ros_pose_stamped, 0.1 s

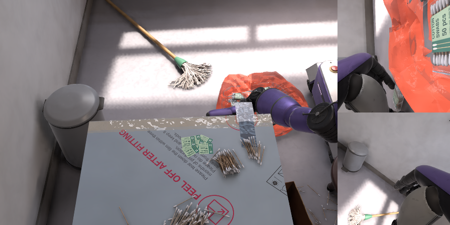R 759 -380 845, 0 0 -100, 100 0 0, 168, tips 26 -19 216, 37 182 218, 7 183 219, -22 184 213, -49 181 180. L 876 107 21, 39 63 -67, -85 53 -1, 47, tips 24 -31 218, 26 -132 220, 11 -76 130, -17 -70 116, -37 -68 104. Camera 966 1268 1665, 6 -64 -77, -100 0 -7
right_pose: {position: {x: 0.7593, y: -0.3797, z: 0.8452}, orientation: {x: -0.707, y: -0.707, z: 0.001, w: 0.000}}
right_gripper: {position: 0.1680}
right_thumb: {thumb_x: 0.0263, thumb_y: -0.0186, thumb_z: 0.2162}
right_index: {index_x: 0.0368, index_y: 0.1824, index_z: 0.2183}
right_middle: {middle_x: 0.0070, middle_y: 0.1832, middle_z: 0.2193}
right_ring: {ring_x: -0.0219, ring_y: 0.1839, ring_z: 0.2128}
right_little: {little_x: -0.0491, little_y: 0.1808, little_z: 0.1800}
left_pose: {position: {x: 0.8758, y: 0.1073, z: 0.0209}, orientation: {x: -0.446, y: 0.798, z: 0.195, w: 0.356}}
left_gripper: {position: 0.0469}
left_thumb: {thumb_x: 0.0240, thumb_y: -0.0308, thumb_z: 0.2179}
left_index: {index_x: 0.0257, index_y: -0.1320, index_z: 0.2198}
left_middle: {middle_x: 0.0105, middle_y: -0.0759, middle_z: 0.1298}
left_ring: {ring_x: -0.0175, ring_y: -0.0704, ring_z: 0.1156}
left_little: {little_x: -0.0373, little_y: -0.0683, little_z: 0.1044}

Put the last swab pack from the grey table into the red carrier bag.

right_pose: {position: {x: 0.7595, y: -0.3795, z: 0.8455}, orientation: {x: -0.707, y: -0.707, z: 0.000, w: 0.000}}
right_thumb: {thumb_x: 0.0261, thumb_y: -0.0185, thumb_z: 0.2162}
right_index: {index_x: 0.0369, index_y: 0.1823, index_z: 0.2183}
right_middle: {middle_x: 0.0069, middle_y: 0.1831, middle_z: 0.2193}
right_ring: {ring_x: -0.0220, ring_y: 0.1838, ring_z: 0.2128}
right_little: {little_x: -0.0491, little_y: 0.1807, little_z: 0.1801}
left_pose: {position: {x: 0.8756, y: 0.1080, z: 0.0193}, orientation: {x: -0.445, y: 0.799, z: 0.193, w: 0.355}}
left_gripper: {position: 0.0314}
left_thumb: {thumb_x: 0.0265, thumb_y: -0.0420, thumb_z: 0.2179}
left_index: {index_x: 0.0262, index_y: -0.1189, index_z: 0.2198}
left_middle: {middle_x: 0.0097, middle_y: -0.0761, middle_z: 0.1300}
left_ring: {ring_x: -0.0176, ring_y: -0.0705, ring_z: 0.1150}
left_little: {little_x: -0.0370, little_y: -0.0685, little_z: 0.1038}
